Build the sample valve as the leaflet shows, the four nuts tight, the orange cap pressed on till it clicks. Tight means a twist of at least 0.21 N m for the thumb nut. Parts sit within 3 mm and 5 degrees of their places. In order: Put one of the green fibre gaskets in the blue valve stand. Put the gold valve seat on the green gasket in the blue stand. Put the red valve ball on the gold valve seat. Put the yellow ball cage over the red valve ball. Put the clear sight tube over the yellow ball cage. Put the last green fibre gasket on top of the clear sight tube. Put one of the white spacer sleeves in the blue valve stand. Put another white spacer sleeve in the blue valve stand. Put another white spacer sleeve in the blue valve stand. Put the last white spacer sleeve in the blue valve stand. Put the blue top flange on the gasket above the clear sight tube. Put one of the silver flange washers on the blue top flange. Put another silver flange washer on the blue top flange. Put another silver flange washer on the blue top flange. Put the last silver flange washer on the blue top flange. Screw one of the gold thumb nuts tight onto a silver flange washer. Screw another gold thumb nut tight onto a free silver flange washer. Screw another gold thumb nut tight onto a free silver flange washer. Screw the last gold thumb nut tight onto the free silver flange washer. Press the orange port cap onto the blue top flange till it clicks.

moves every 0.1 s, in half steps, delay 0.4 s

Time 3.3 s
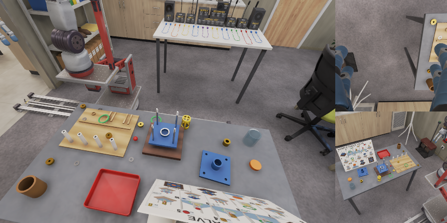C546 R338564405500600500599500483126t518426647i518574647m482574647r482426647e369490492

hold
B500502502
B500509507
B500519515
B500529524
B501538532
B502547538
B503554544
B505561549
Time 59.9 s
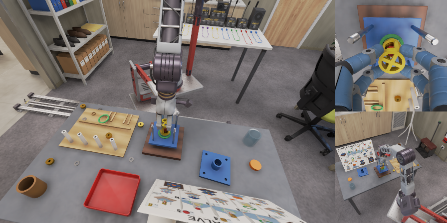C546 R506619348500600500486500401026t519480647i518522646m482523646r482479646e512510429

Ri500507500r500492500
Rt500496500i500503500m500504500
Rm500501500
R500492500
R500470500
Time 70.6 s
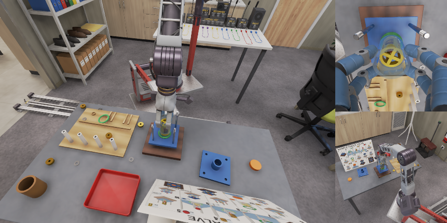C546 R506618348500600500483500401039t519473646i518527646m482528646r482473646e512510429

hold
hold
Rt500505498i500493498m500492498r500508498
Rt500499500i500499500m500499500r500501500
Ri500501500m500501500r500499500
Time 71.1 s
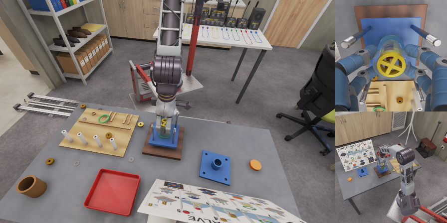C546 R506621348500600500483500401041t519471646i518529646m482529646r482471646e512511428

hold
Rt500499500i500501500m500501500r500499500
Ri500501500m500501500r500499500
Rt500495500i500505500m500505500r500495500
Rt500493500i500507500m500506500r500493500
Rm500506500r500494500
Rt500497500i500503500m500502500r500497500
R500488500
R500466500
R500444500
R500430500
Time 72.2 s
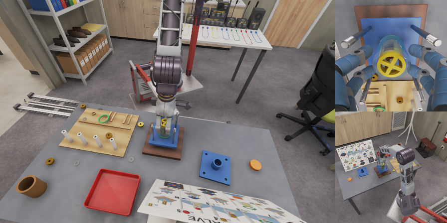C546 R506621348500600500483500401055t519464646i518536646m482536646r482464646e512511428

R494432504500498500500
R483444507501494498500
R460464513501488498500
R434484525502478496500
R409502535500470496500
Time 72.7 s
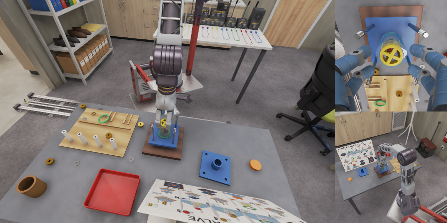C546 R506609348500600500483500401056t519464646i518536646m482536646r482464646e512509434

R391518543499462493500
R380532547499460493500
R376540550499458493500
R379548549499458493500
R381550550499458493500
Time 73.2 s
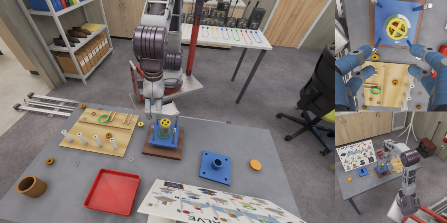C546 R491604353503600500500500400056t519464646i518536646m482536646r482464646e508508438

R383556546496458494500
R383558546496460494500
R387562546496462494500
R391564543496462496500
R402562538496466496500
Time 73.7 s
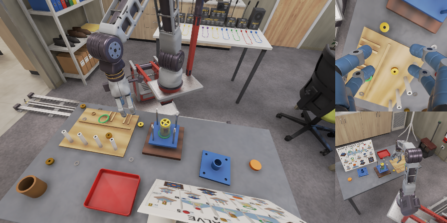C546 R461615365511599501536497407056t519464646i518536646m482536646r482464646e496510434

R417560532497472496500
R438554525497478496500
R460546518498484499500
R478532509
R491516504
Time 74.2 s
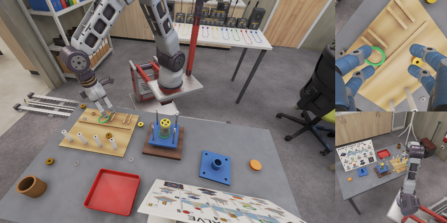C546 R432631375517599502565490424056t519464646i518536646m482536646r482464646e477518427

hold
hold
hold
R503508499500506500500t500502500i500498500m500498500r500502500
R504518497499510502500t500503500i500495500m500495500r500505500
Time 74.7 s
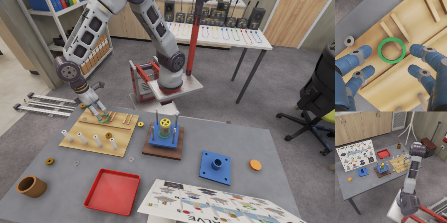C546 R426638377517598502570489429056t519464646i518536646m482536646r482464646e471521425

R505526498499510502500t500501500i500499500m500499500r500501500
R506528501500506500500t500502500i500497500m500497500r500503500
R506526501t500500501i500501500m500501500r500499500
R503522499500502500500
R503516499r500499500
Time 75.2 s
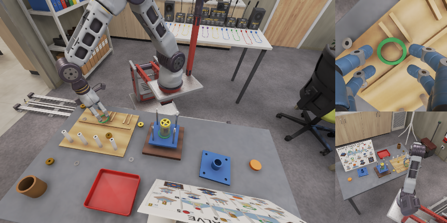C546 R427642377516599501566490425051t519466646i518533646m482533646r482467646e471522425

R502510501
R502506501
hold
Rm500500501
hold
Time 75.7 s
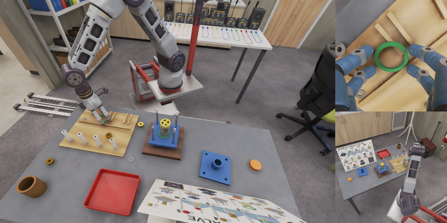C546 R427646377517599501565490424051t519466647i518534646m482533646r482467646e470523423

hold
Rt500504499i500497500m500498501r500503500
Rt500506500i500495501m500496501r500505501
hold
Rt500505500i500495500m500496500r500505500
Rt500505500i500494500m500495500r500506500
Rt500506500i500494500r500506500
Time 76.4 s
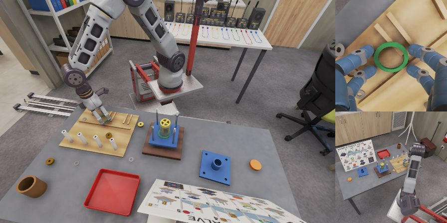C546 R427646377517599500565489425044t519470647i518531647m482533646r482469647e470523423

Rt500505500i500495500r500505500
Rt500505500i500495500r500506500
Rt500506499i500499499r500501499
Rt500506500
Rt500501500m500495500
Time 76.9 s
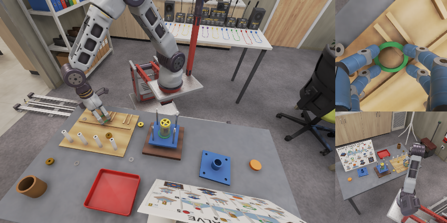C546 R427646377517599500565489425032t519477647i518525647m482532646r482475647e470523423

Ri500499500
hold
Ri500499500
hold
Rm500495500
Rt500504498i500496499m500497499r500503499
Rt500507498i500491498m500491499r500508498
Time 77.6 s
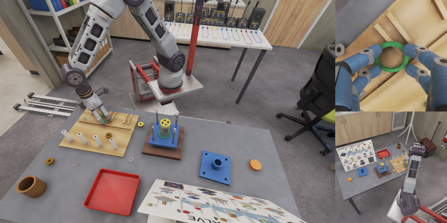C546 R427646377517599500565489425031t519479647i518526647m482531647r482475646e470523423

Rt500511496i500486496m500486497r500513496
R500504500i500485495m500486497r500514496
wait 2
R500502500
R500498500
R498496499
R500490500
R506472496500498500500
R518452491499496502500
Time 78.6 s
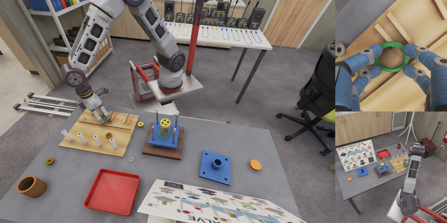C546 R427646377517599501565489425030t519480647i518526647m482527646r482476646e470523423

R542432483498490504500
R567418473498484504500
R590412463497478505500
R603414456497476505500
R613420454497474505500
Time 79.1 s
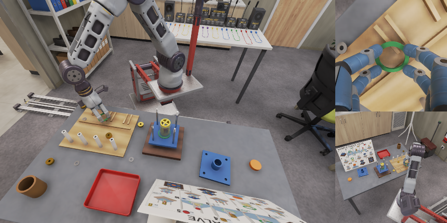C546 R430639376516599501566490426030t519480646i518526647m482527646r482476646e476519426

R618426452497472505500
R621430451497472505500
R624436450497472505500
R625444447497470505500
R628454446497470505500
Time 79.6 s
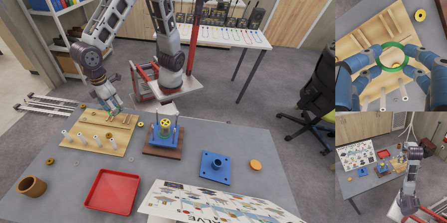C546 R457617366510600501582493443030t519480646i518526647m482527646r482476646e496510434

R626468449497470505500
R618486452497472505500
R599508458500478504500
R576530469501482503500
R547542481499490502500
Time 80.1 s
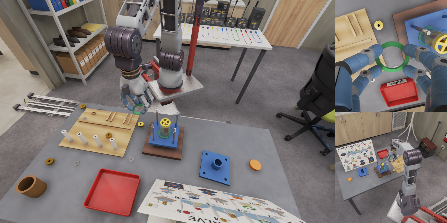C546 R489603354503600500594497466030t519480646i518526647m482527646r482476646e508508438

R524544492498494499500
R508530497
R501512498
hold
hold
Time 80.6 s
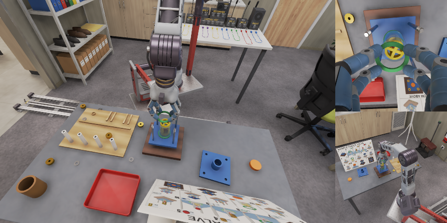C546 R506609348500600500598501479030t519480646i518526647m482527646r482476646e512509433

hold
R497502501
R496504503
R497506501
R500508500
R500510500
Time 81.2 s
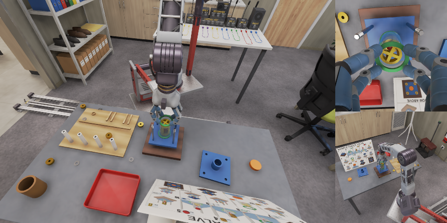C546 R506611348500600500598500479030t519480646i518526647m482527646r482476646e512509432

R500510500
R500510500
R500510500
R500510500
hold
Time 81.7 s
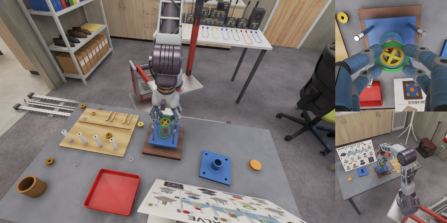C546 R506614348500600500598500479030t519480646i518526647m482527646r482476646e512509431

R500504500t499509497i500487496m500492498r500511497
R500500500t499510497i500484496m500490498r500513496
hold
hold
Ri500484495
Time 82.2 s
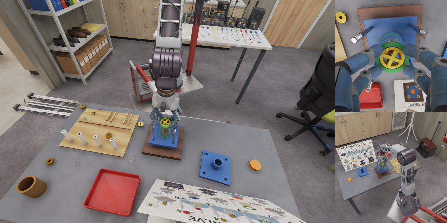C546 R506615348500600500598500479030t520481646i518526647m482527646r482476646e512510431

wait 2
Rt499508497i500485495r500512496
Rt499501499i500492498m500496499r500504499
Rt499490500i500502499m500503500r500495500
Rt499486500i500507499m500507500r500490500
Rt499486500i500509500m500508501r500489500
Rt500493500r500492500
Ri500503500r500497500
hold
R500492500
R500472500
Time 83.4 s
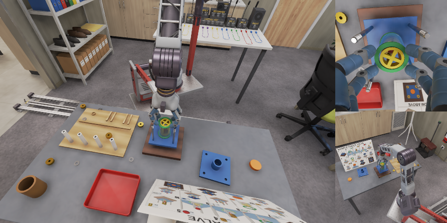C546 R506615348500600500598500479049t518467646i518532646m482533646r482467646e512510431

R496454500
R485446495
R465450489
R437462482
R412480476500498500500
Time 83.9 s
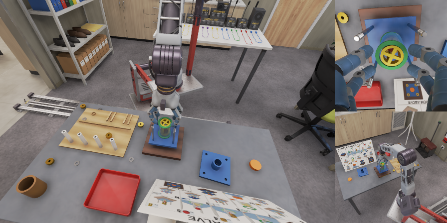C546 R505609348500600500598500479052t519466646i518534646m482534647r482466646e512509433

R389498471
R378514467499496502500
R374530466
R378542466
R386554469502498501500
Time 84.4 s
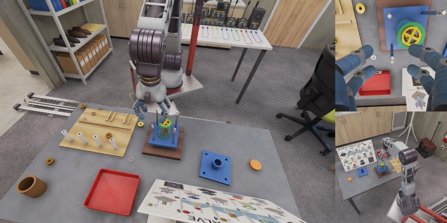C546 R489602343501600500598499480052t519466646i518534646m482534647r482466646e507510429

R397560473
R419564479499498502500
R443560485
R469554491
R485540495
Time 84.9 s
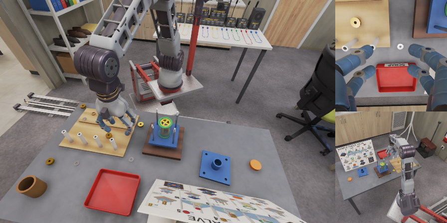C546 R459613334501600501598499482052t519466646i518534646m482534647r482466646e493519414

R496522498
R498506499
R500500500
hold
Rt500501500i500499500m500499500r500501500
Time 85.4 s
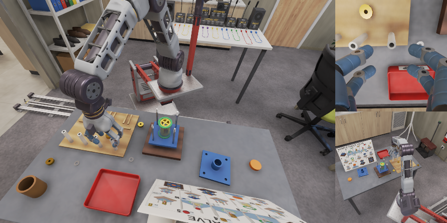C546 R451625331500600500598500483052t519466646i518534646m482534647r482466646e488524408

R501508498t500504500i500496500m500495500r500504500
R503518499t500508500i500492500m500492500r500508500
R504528497t500510500i500489500m500489500r500510500
R503530499t500505500i500496500m500496500r500504500
R501530498t500504499i500494499m500493498r500506499
R500524500t500501500i500499500m500498500r500501500
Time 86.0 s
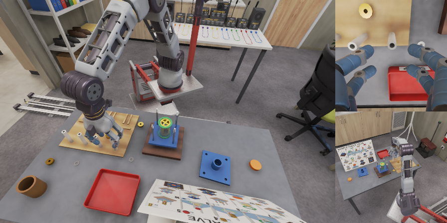C546 R451627331500600500598500483042t519471646i518529646m482529647r482470646e488524407

R500518500t500504500i500496500m500496500r500504500
R500512500r500503501
Rt500501500i500497500m500497500r500503500
Ri500500501m500499500r500500501
Rt499500500i500499500r500501500
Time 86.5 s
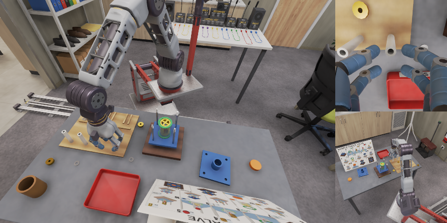C546 R451633330500600500598500483029t519478646i518523646m482522646r482477646e487526405

Rt500504499i500495498m500495498r500506498
Rt500501500i500499500m500500501r500502500
Rt500502500i500495499m500496499r500505499
Rt500500501i500500501m500500501r500500501
Rt500503500i500496500m500496500r500504500
Rt500504501i500497501m500496501r500504501
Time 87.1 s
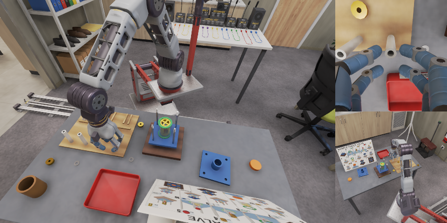C546 R451633330500600500598500483022t518480646i518518646m482518646r482482646e487526405

Rt500505500i500496500m500496500
Rt500504500i500496500m500495500r500505500
Rt500505500i500495500m500495500r500505500
Rt500503499i500496498m500496498r500505498
Rt500508496i500488495m500490495r500510495
Rt500512494i500481491m500484492r500516492
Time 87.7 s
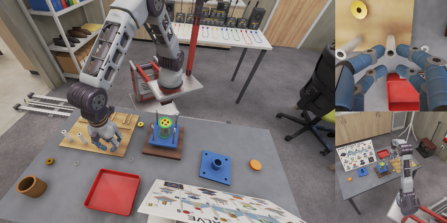C546 R451633330500600500598500483014t518485647i518515647m482513647r482487647e487526405

Rt500513494i500481491m500485493r500515493
Rt500512495i500482492m500489495r500511495
Rt500508498i500489496m500496499r500505499
Rt500506498i500492497m500499500r500502499
hold
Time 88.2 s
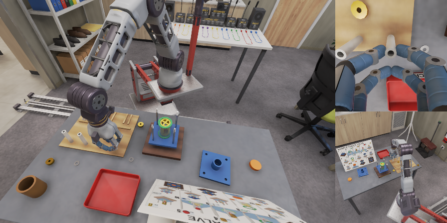C546 R451633330500600500598500483010t518487646i518513646m482506643r482495644e487526405

Rr500502499
R500496500
R500490500
R500472500
R500452500
R504422500
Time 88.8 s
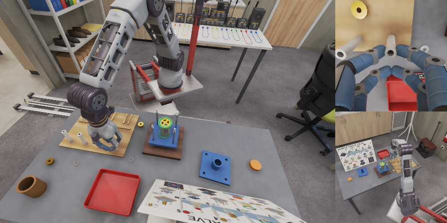C546 R451633330500600500598500483011t518486647i518514646m482507644r482494644e487526405

R512400499
R533384497500498500500
R556382495500496500500i500490496m500496498r500504498
R586392494500496500500i500491497m500497499r500503499
R605410492501496498500t500507497i500489496m500496498r500505498
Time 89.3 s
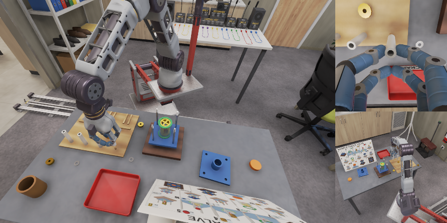C546 R453616330500600500599500483011t518486647i518514646m482507644r482494644e489522410

R621434491501494498500t500509496i500487495m500494497r500507497
R631450490501494498500t500510496i500485494m500492496r500508496
R637468491500494500500t500509496i500486495m500493497r500507497
R635480490500494500500t500507497i500489496m500496498r500504498
R623490492501494498500t500508496i500487495m500494497r500506497
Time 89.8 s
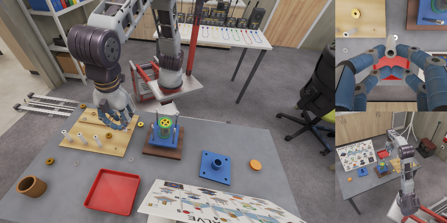C546 R477593330500600500599500487011t518487646i518514646m482506644r482494644e501515418

R606498493501494498500t500508497i500488495m500495498r500505498
R583502495i500487495m500494498r500506498
R563504496t500506498i500491497m500498499r500502499
R535504497501498498500
R514502498m500498499
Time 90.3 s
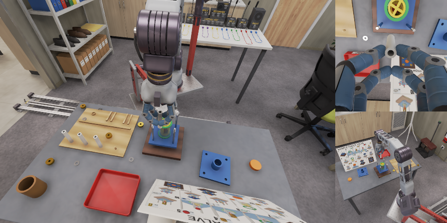C546 R506589329500600500600500492011t518487646i518514646m482506644r482494644e512513421

hold
hold
hold
R499502502
R500504504
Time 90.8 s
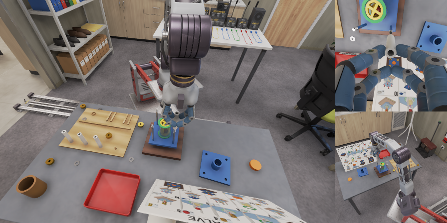C546 R514589328500600500600500493011t518486646i518514646m482507644r482494644e514513420

R501504507
R501506507
R501506507
R502508505
R502506505
R501508503
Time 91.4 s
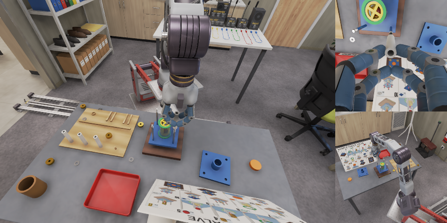C546 R514590329500600500600500493011t518486646i518514646m482507644r482494644e514513421

R500508500
R498510499
R500510500
R500510500
R500512500
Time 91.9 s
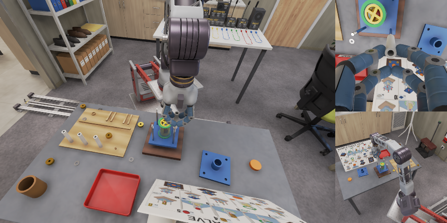C546 R515592330500600500600500493011t518486646i518514646m482507644r482494644e514513422

R500512500
R500508500
R500504500
hold
hold
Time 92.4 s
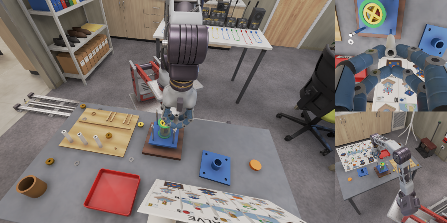C546 R515595330500600500600500493011t518486646i518514646m482507644r482494644e514513421

hold
R500514500
R500532500
R500552500
R500560500
R500566500
R500566500
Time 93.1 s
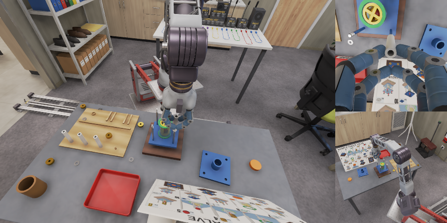C546 R515597330500600500600500493011t518486646i518514646m482507644r482494644e514513421

R500560500
R500548500
R500536500
R500526500
R500512500
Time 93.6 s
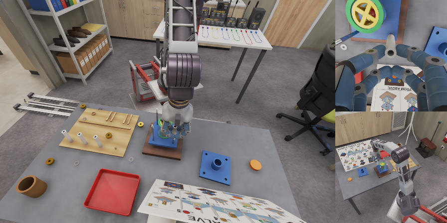C546 R514613330500600500600500493011t518486646i518514646m482507644r482494644e514515416

R500504500
hold
hold
Ri500490496m500496499r500504499
Rt500503499i500495498m500498499r500502499
